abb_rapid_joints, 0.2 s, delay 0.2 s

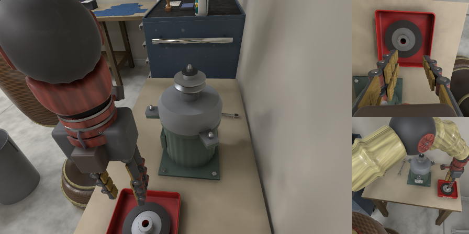R joints 19 39 29 66 0 44 38, 689 -232 860, 1 0 -100, -85 -53 -1, 45. Torso joints 254. Camera 881 -316 1191, -45 60 -66, 83 55 -6
MoveAbsJ [19.5,39.3,28.9,66.4,0.1,44.3,38.5], vmax, fine, tool0;
g_MoveTo 44.6;
Set_torso [254.1];

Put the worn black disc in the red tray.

MoveAbsJ [19.5,32.0,28.9,71.6,0.1,47.0,38.5], vmax, fine, tool0;
